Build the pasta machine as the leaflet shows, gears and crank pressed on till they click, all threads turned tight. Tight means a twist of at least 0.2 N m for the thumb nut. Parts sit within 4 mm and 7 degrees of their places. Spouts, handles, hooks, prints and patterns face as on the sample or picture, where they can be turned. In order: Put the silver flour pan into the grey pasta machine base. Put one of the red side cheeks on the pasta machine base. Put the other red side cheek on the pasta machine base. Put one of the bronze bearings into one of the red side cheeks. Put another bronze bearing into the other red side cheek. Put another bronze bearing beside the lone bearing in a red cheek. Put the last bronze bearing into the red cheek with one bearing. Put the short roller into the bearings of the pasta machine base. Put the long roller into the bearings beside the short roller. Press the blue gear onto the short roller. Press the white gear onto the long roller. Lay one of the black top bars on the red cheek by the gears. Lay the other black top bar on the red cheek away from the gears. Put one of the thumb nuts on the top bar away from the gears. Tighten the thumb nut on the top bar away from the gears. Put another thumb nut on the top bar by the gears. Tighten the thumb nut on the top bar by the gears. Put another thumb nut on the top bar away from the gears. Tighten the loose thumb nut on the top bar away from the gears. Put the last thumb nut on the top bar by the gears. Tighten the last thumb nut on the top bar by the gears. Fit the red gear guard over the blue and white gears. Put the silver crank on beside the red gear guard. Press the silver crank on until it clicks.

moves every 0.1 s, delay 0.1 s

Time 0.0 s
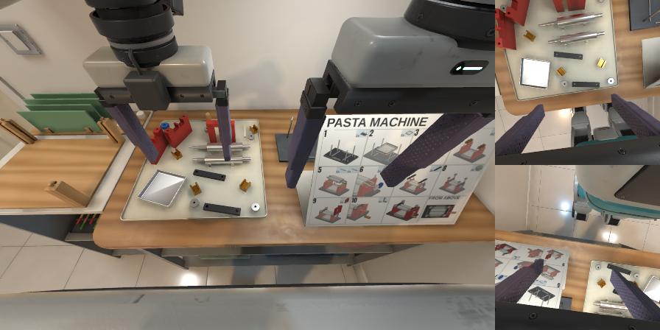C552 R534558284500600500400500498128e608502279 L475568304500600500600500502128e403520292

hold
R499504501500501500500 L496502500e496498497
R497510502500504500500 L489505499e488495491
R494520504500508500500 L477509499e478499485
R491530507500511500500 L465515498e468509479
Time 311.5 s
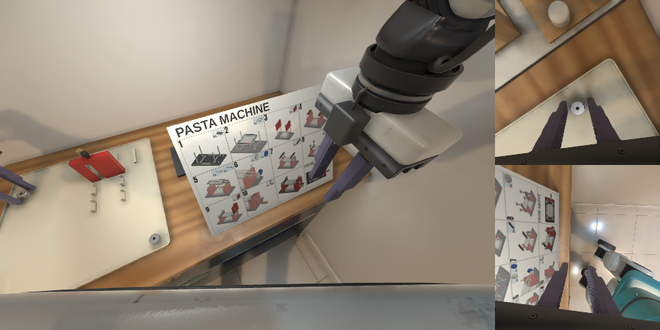C552 R536573291500600500533500406037e610504279 L330626313500600500499500600029e367546250

hold
hold
L500492500
L501482500
L503467501
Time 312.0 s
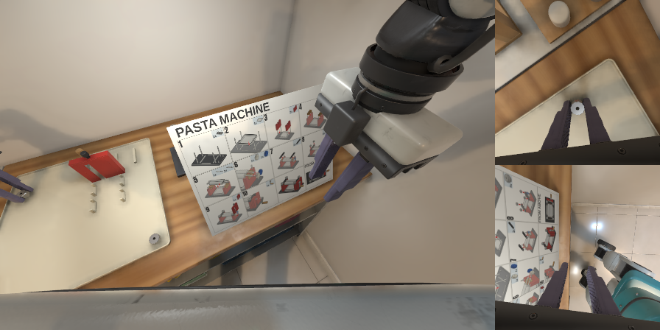C552 R536573291500600500533500406037e610504279 L330625313500600500499500600024e367545249

L508456502500499500500
L519456504
L530461507500499500500
L540472509499498500500
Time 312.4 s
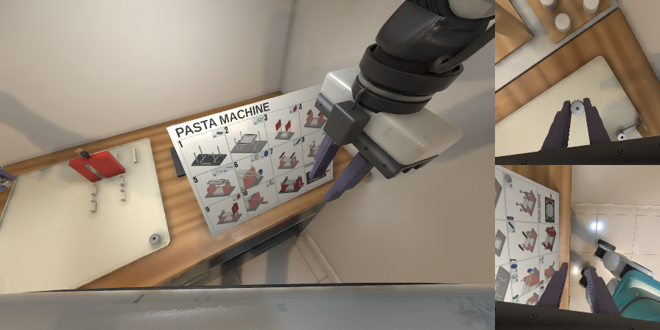C552 R536573291500600500533500406037e610504279 L334608314500600501498499600024e366541246

Re500500499 L547482510499498499500e500494499
L551488512500498499500
L552491512500498499500
L552492512500498499500
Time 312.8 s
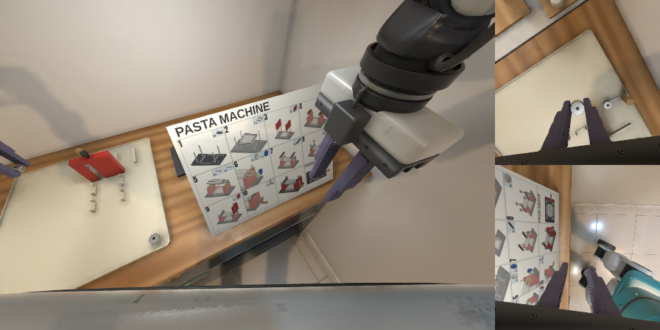C552 R536573291500600500533500406037e610504279 L353598319499600500495500600024e366539245

L551492512500497499500
L551492512
Re500500499 L552491512500498499500e506496518
Re500503501 L552491512500498499500e507494521
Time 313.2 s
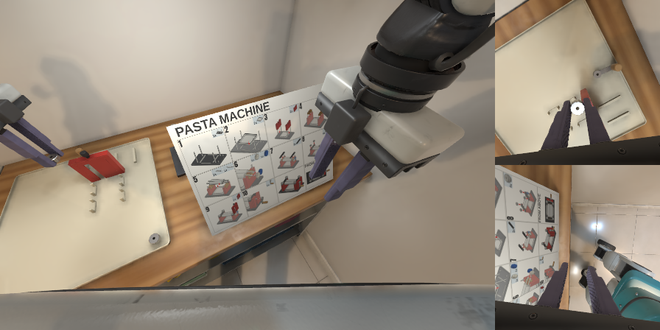C552 R536573291500600500533500406037e610504279 L373595323499600500492500600024e367539250

L551491512500498499500
L551492512500498499500
L551492512500497499500
L551491512
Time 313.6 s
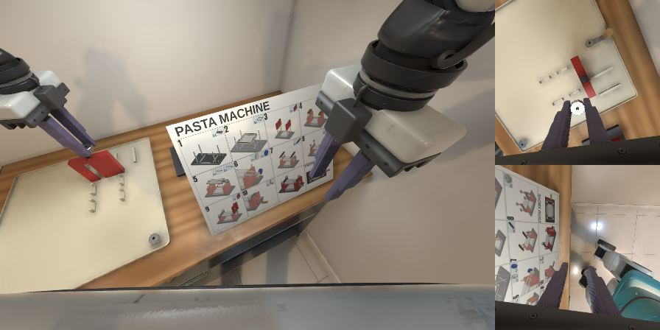C552 R536573291500600500533500406037e610504279 L396591329500600500489500599024e371536261

L551491512500498500500
L551491512501498500500e520492528
L551491512501498500500
L551491511500498499500
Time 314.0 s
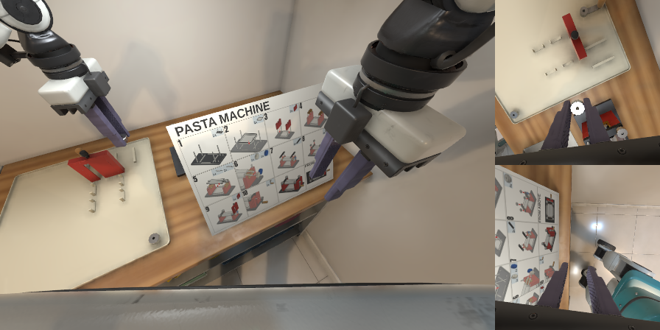C552 R536572291500600500533500406037e610504279 L421586335500600500485500599024e380534274

L551493512500497499500
L547499511
L541507510500498500500
L525514506
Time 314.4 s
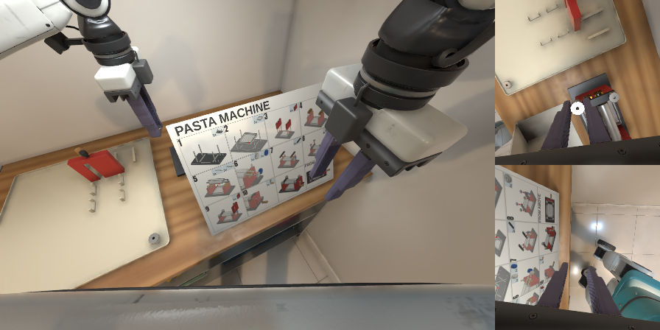C552 R536572291500600500533500406037e610504279 L444584340500600500482500598024e392532287

L510516502e504503503
L502510500501500499500
hold
L499500500
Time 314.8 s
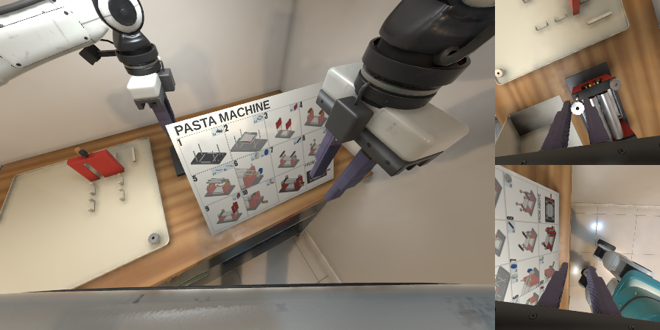C552 R536572291500600500533500406037e610504279 L451589341500600500480500598024e397533290

hold
hold
hold
Re500496501 L500507499
L500513499
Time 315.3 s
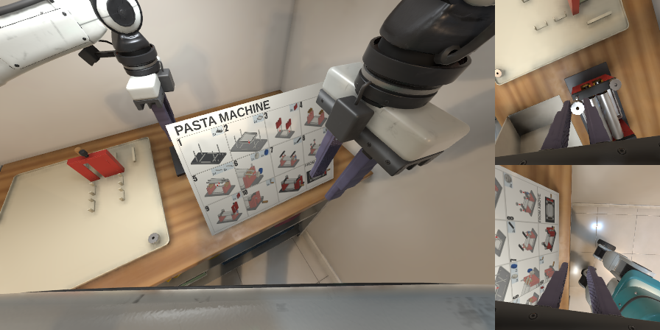C552 R536572291500600500533500406037e610504279 L450589341500600501480499598024e396533290

L500517500
L500518500
L500515500
L500511499
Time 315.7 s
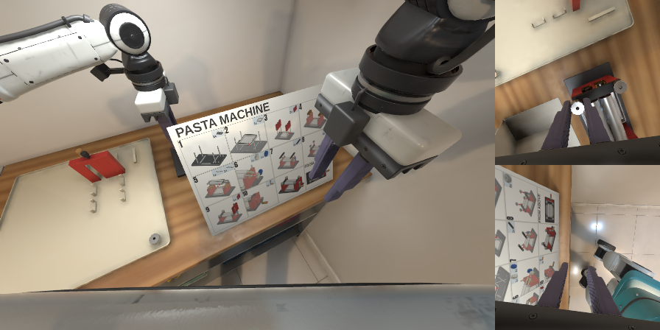C552 R536573291500600500533500406037e610504279 L450597341500600501480500598024e396537289

L500508500
L501506501
L501504500499500501500
hold
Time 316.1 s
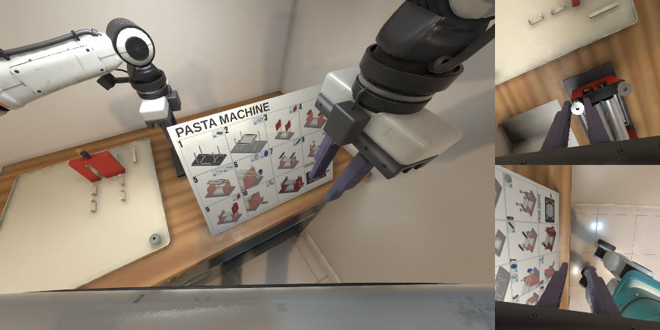C552 R536573291500600500533500406037e610504279 L450601341501600501480499598025e395538289

hold
L500503500500522500500
L500503500500544500500e500499500
L500503500500552500500
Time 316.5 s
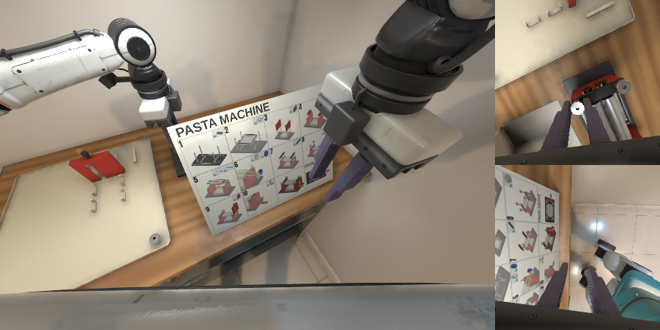C552 R536573291500600500533500406037e610504279 L450601341500600501493499600024e396539290

L501503500500553500500
L501503500500553501500
L500503500500553500500e500499499
L500503499500553500500
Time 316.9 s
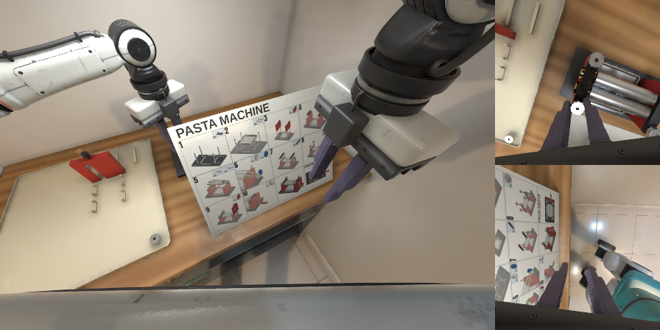C552 R536574291500600500533500406037e610505279 L451601341500600500558500582024e396539290

L500503499500552501500
L500503499500553500500
L500503499500553500500
Re500500499 L500503499500553501500e500499500
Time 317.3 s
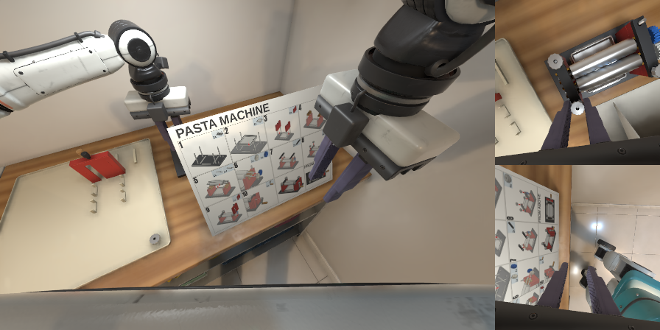C552 R536574291500600500533500406037e610505279 L451601341501600501600499506024e396539290

L499503499500553501500
L499503499500553501500
L499503499500553501500
L499503499500553501500e501499500
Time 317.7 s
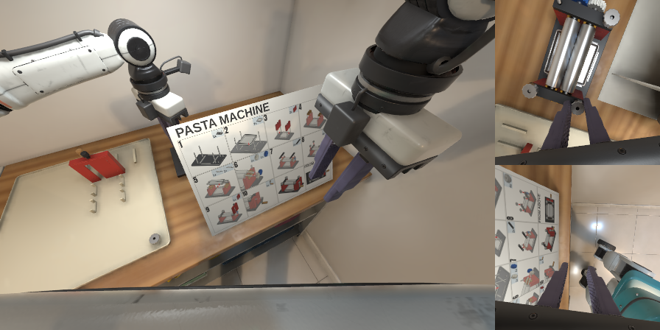C552 R536573291500600500533500406037e610504279 L451601341501600500574500433024e396539290

L499503499500552501500
L499503500500552501500
L499502500500553501500
L498502500500553501500e499500499
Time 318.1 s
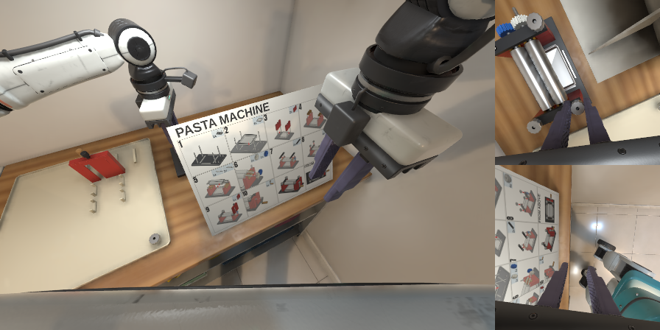C552 R536573291500600500533500406037e610504279 L451601341501600500515500401024e396539290

L498502500500553501500
L499502500501553500500
L499502501501553500500e499500500
L499502501500553501500
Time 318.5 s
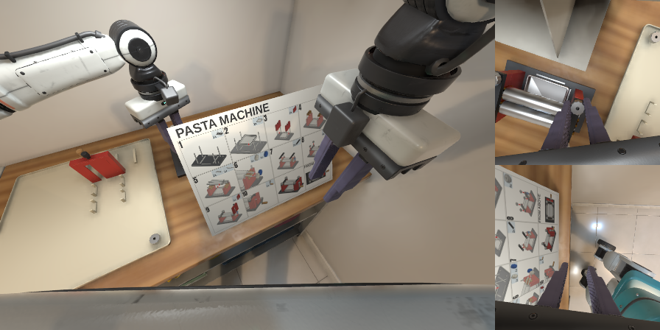C552 R536574291500600500533500406037e610504279 L451601341500600500440500420024e396540290

L499502501501552500500
L499502501501552500500e498499500
L499502501500553500500
L499502501500553500500
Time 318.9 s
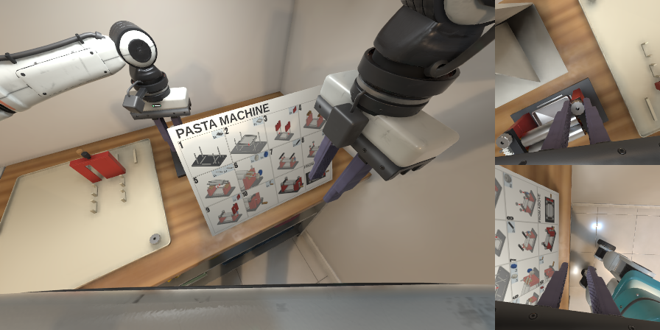C552 R536574291500600500533500406037e610504279 L451602341500600500401500487024e396539290

L500502501500549500500
L500502501500531500500
hold
hold
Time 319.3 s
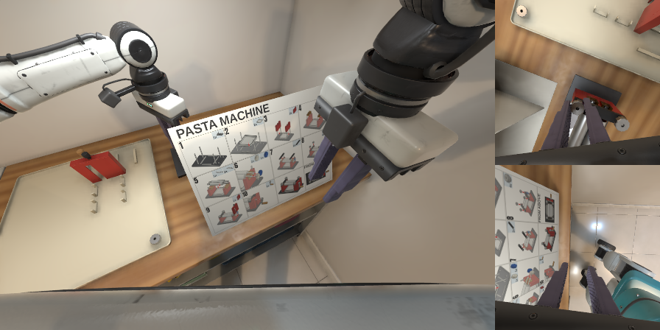C552 R536574291500600500533500406037e610504279 L451602341500600500417500556024e396540290

hold
L500502501500501500510
hold
hold
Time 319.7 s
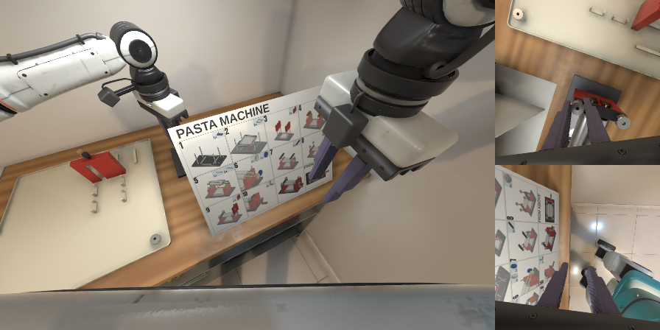C552 R536574291500600500533500406037e610504279 L451602341500600500420500560024e396540290

hold
hold
hold
L500500500500487500500e499497500
L500500500500465500500
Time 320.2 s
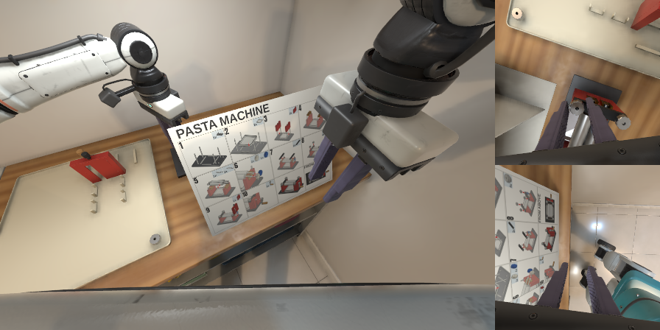C552 R536574291500600500533500406037e610504279 L451602341500600500420500560034e396540290

L500500500500451500500
L500500500500447500500e499499500
L500500500500446500500
L500499500500445500500
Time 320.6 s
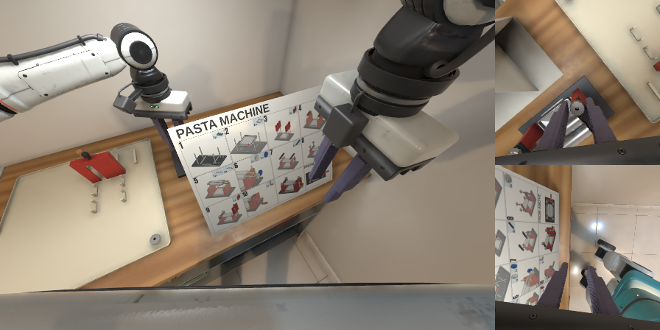C552 R536574291500600500533500406037e610504279 L451603341500600500400500499034e396540290

L500500500500445500500
L500500500500446500500e499498500
L500500500500446500500
L500500500500446500500
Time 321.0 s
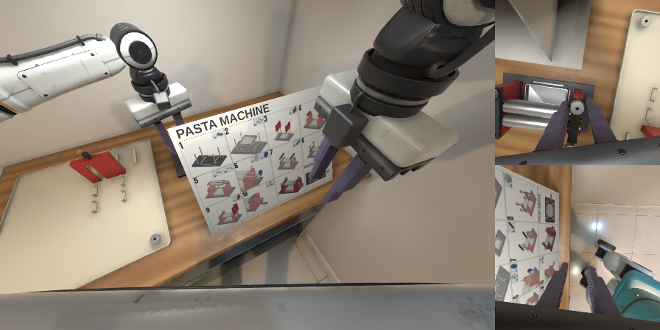C552 R536574291500600500533500406037e610504279 L451602341500600500433500426034e396540290

L500500500500446500500e500499501
L500500500500446500500
L500500500500445500500
Re500500499 L500500500499445500500e501499501
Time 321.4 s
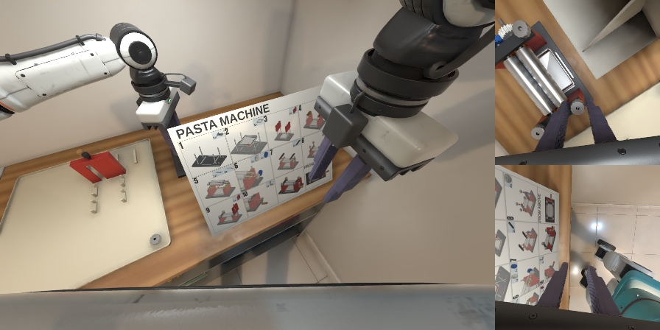C552 R536574291500600500533500406037e610504279 L451602341500600501509501400034e396540290

L500500500499446500500
L500500500500446500500
L500500500500446500500e500500501
Re500503501 L500500500500446500500
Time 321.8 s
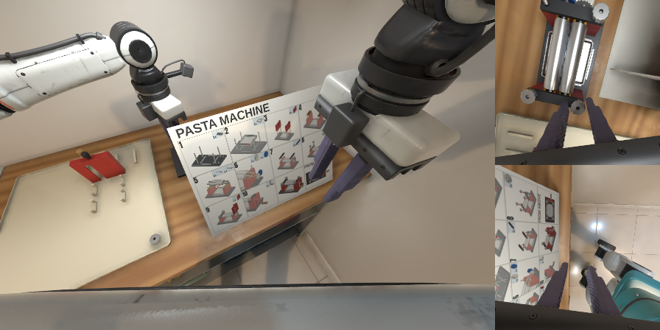C552 R536574291500600500533500406037e610504279 L451602341500600500573500431034e396539290

L500500500500446500500e500499500
L500500500500445500500
L500500500500445500500
L500501499500446499500e499499500
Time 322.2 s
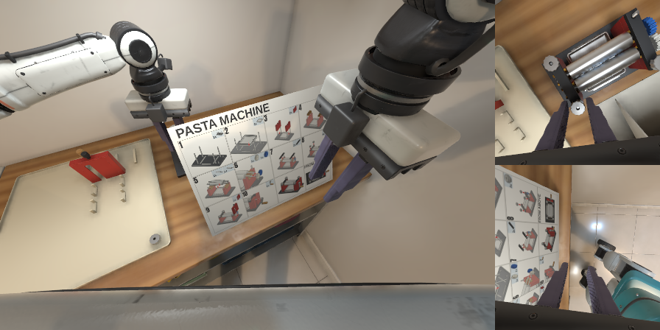C552 R536574291500600500533500406037e610505279 L451602341500600500598500518034e396539290

L500500500500446499500
L500500500500446500500
Re500500499 L500500500500446500500e501499500
L500500500500445500500
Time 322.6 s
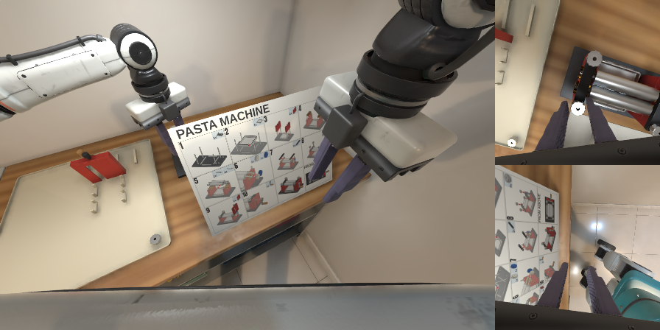C552 R536574291500600500533500406037e610505279 L451603341500600500554500584034e396540290

L500500500500445500500
Re500500499 L500500500500446500500e500499500
L500500500500458500500
L500500500500480500500
